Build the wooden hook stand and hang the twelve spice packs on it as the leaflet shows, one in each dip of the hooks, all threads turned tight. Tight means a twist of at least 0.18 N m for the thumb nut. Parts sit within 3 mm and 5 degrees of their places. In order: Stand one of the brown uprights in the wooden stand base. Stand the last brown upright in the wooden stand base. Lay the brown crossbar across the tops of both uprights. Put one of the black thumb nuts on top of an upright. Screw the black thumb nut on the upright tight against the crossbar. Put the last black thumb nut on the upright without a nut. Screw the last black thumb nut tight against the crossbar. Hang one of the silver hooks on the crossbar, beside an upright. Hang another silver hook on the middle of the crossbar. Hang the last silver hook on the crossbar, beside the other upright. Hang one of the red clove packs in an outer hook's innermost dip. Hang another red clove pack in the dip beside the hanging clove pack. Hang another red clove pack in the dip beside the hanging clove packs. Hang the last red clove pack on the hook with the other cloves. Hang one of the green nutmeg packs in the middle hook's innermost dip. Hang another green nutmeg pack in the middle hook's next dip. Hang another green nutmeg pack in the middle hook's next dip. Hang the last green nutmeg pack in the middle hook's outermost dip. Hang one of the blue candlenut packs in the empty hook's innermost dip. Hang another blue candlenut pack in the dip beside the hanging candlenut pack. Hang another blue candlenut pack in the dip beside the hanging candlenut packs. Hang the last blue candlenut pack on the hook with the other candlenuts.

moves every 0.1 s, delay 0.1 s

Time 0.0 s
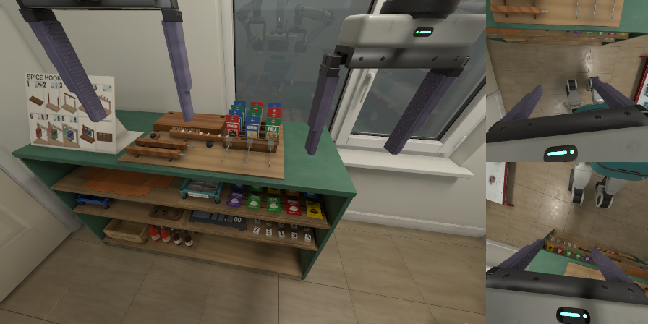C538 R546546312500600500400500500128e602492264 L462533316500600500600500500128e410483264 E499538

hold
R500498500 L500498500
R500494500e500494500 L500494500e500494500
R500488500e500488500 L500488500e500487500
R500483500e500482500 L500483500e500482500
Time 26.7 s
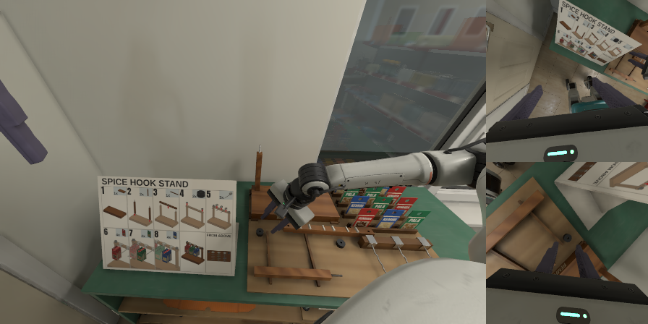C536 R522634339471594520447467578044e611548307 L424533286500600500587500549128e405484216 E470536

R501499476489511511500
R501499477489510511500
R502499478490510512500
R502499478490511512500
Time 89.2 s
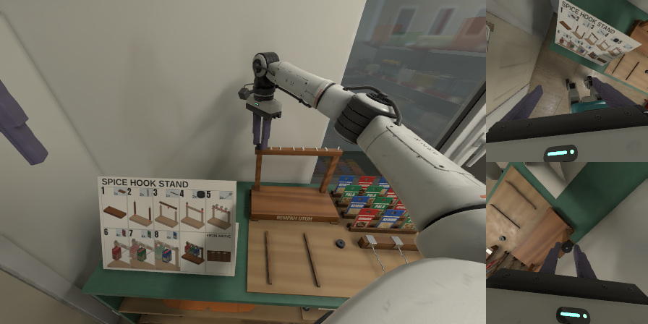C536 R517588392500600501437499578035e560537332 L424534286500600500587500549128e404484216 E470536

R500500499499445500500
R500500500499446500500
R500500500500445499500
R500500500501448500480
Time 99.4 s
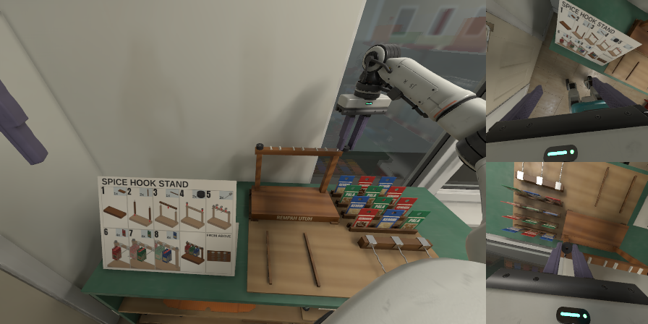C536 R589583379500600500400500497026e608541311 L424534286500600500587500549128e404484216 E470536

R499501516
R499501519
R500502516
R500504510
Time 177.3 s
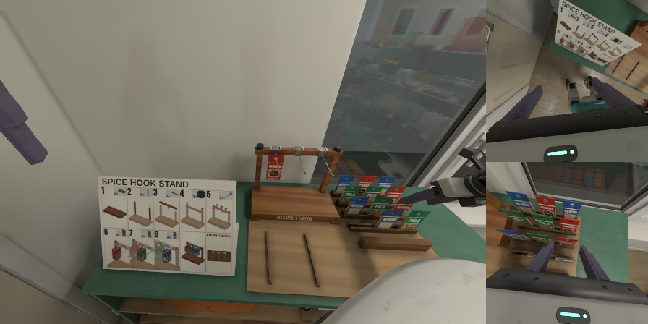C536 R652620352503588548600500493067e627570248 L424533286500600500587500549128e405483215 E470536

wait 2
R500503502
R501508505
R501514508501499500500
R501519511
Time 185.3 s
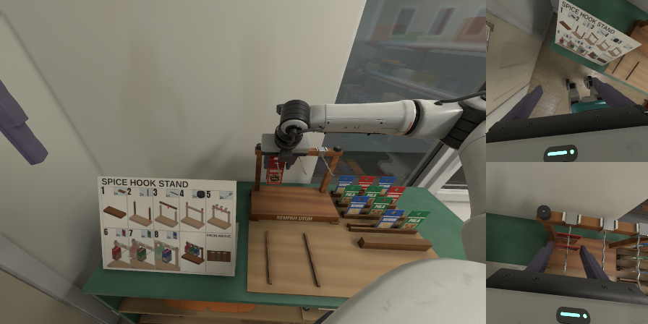C536 R531598375503587549600500494067e599533317 L424534286500600500587500549128e405483215 E470536

R506466486
R513473488
R528485493
R542494496
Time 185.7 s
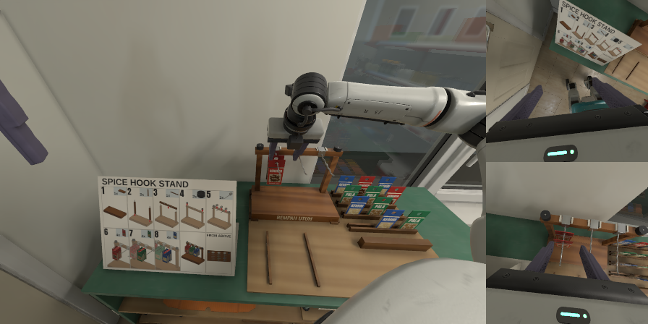C536 R535584370503587549600500494067e603531314 L424534286500600500587500549128e405483216 E470536

R551499497
R553500498
R554500498
R554500497
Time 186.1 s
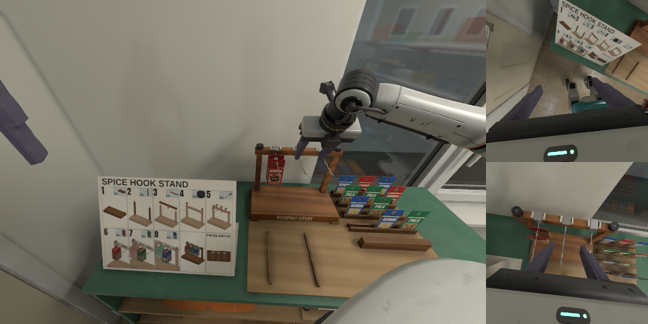C536 R557584368503587549600500494067e617541300 L424533286500600500587500549128e405483216 E470536

R554501497e518528465
R554501498e513528468
R554504498e509525470
R553507498e507523470
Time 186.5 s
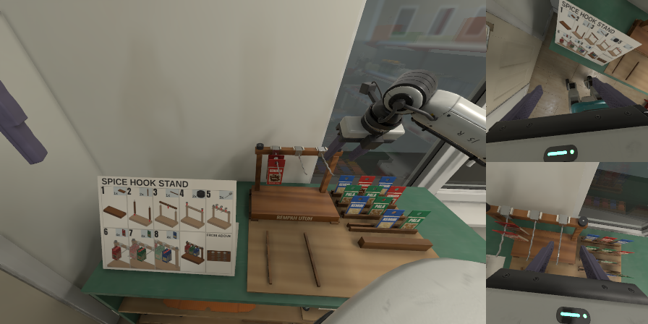C536 R581584367502587549600500494067e625553284 L424533286500600500587500549128e405483216 E470536

R552511498
R551515498
R550520499
R549523499e501513477
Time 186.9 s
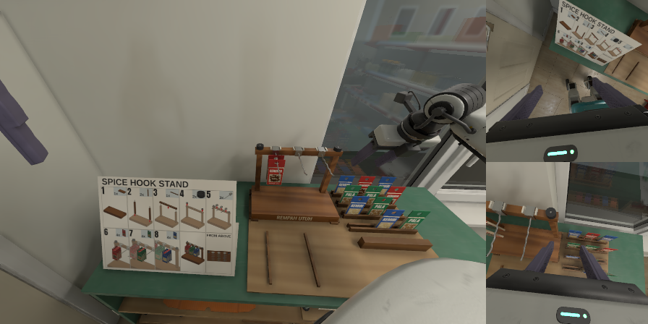C536 R604590366502587549600500494067e628562271 L424534286500600500587500549128e405483215 E470536

R548525499e499514481
R548526499e499511485
R548526499e499508488
R547526499e499506491
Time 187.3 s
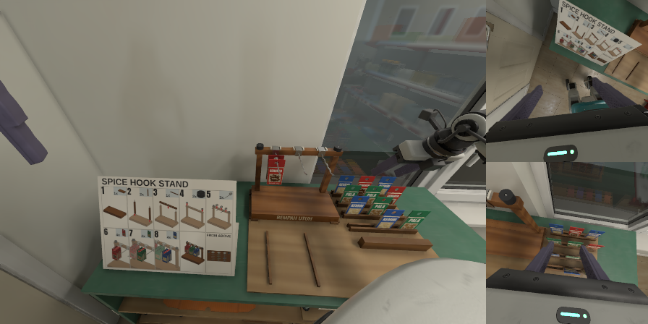C536 R625601365502587548600500494067e628567262 L424533286500600500587500549128e405483215 E470536

R547525499500501500500e499504495
R546525499e499503499
R540526501e499503503
R532526504e499501506
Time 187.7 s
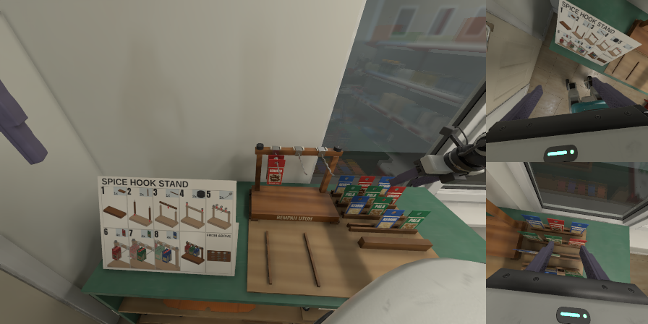C536 R646612364502588548600501494067e627569260 L424533286500600500587500549128e405483215 E470536

R519520506e499501507
R507513507e499501506
R501507505e499501503
hold
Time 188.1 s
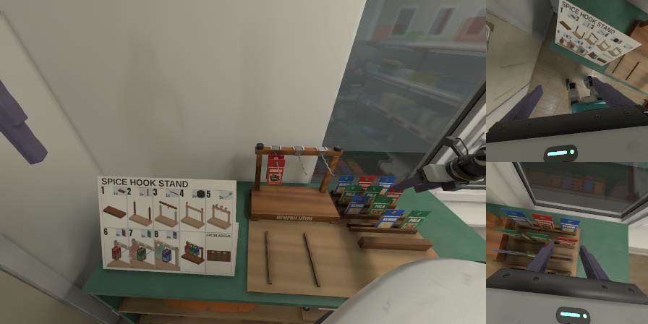C536 R653620366502588548600501494067e627570263 L424533286500600500587500549128e405483215 E470536

hold
hold
hold
R500505503
R501513507
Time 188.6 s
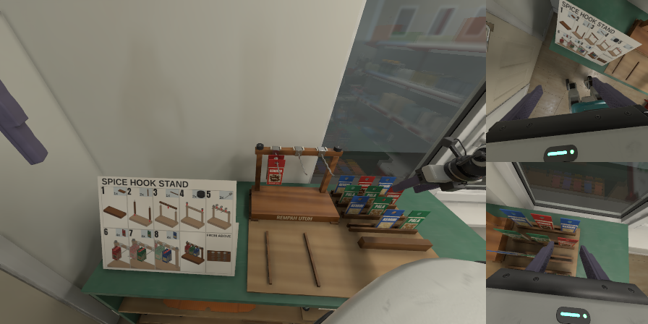C536 R653621367503587548600500494067e627570263 L424533286500600500587500549128e405483215 E470536

R501521513500499499500
R501526515e496503515
R501523513e496504514
R501515509
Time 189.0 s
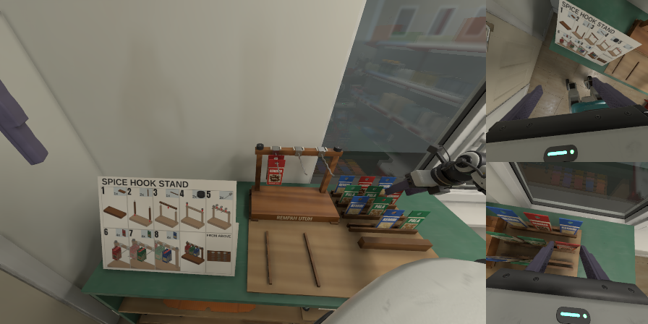C536 R653631372503588548600500495067e626570268 L424534286500600500587500549128e405483215 E470536

R500507504
hold
hold
R500500500500500500487
hold
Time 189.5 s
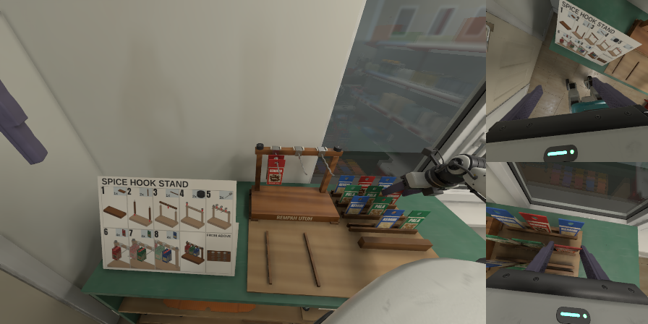C536 R653633374503588548600499494067e625571271 L424533286500600500587500549128e405483215 E470536

R500501500
hold
hold
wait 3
R500493500
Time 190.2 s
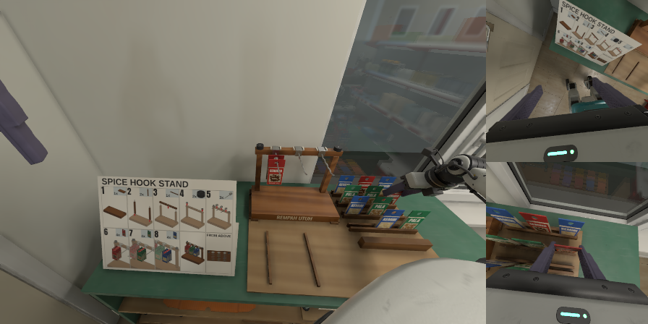C536 R653634374503587548600500495058e625571271 L424533286500600500587500549128e405483216 E470536

R500485500
R500472500
R500460500e503491501
R499451500e502491502
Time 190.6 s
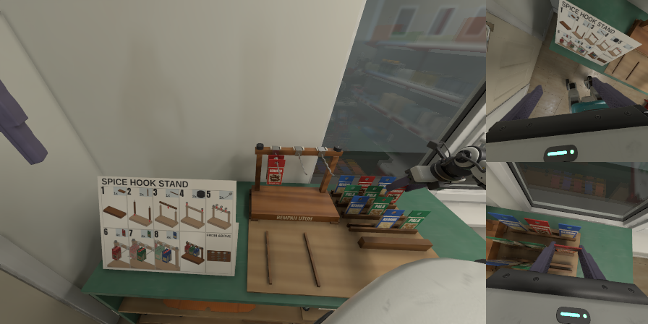C536 R654624374503587549600499495058e626568270 L424533286500600500587500549128e405483215 E470536

R499448501e502488505
R499453500e502487507
R497462499e501491505
R487477494
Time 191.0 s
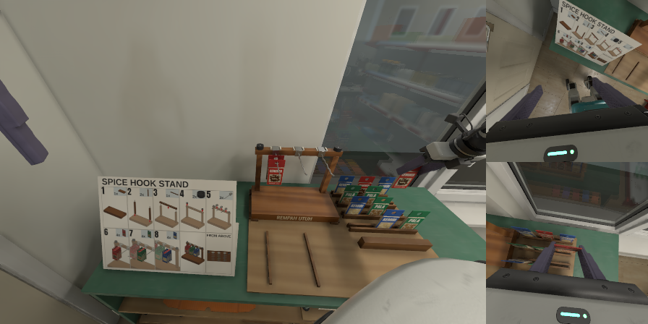C536 R653603374503587548600500495058e627564272 L424534286500600500587500549128e405483215 E470536

R475489489
R463497482e501512479
R455500478500500501500e499516478
R451502477e499513478
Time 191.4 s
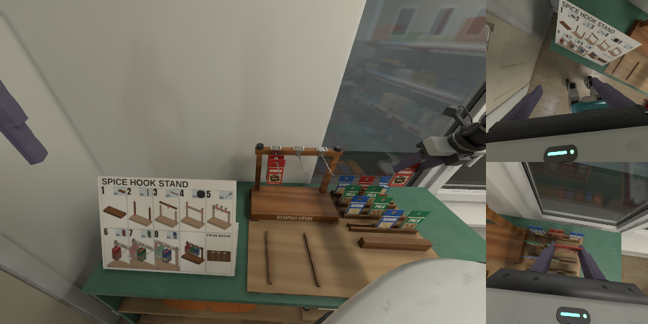C536 R640599368504587549600499494058e628566267 L424533286500600500587500549128e405483216 E470536

R450502477e499509480
R450502476e498509484
R450502477e498507487
R449502478e498505492
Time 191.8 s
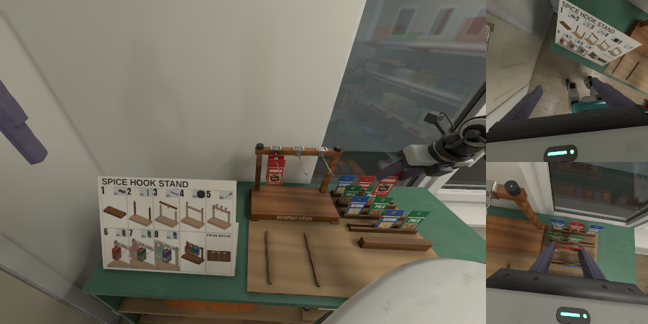C536 R619599358504587549600499494058e627571258 L424533286500600500587500549128e405483216 E470536

R448502480e499503498
R447502484e500499506
R446501488e501495514
R445501493e502489524
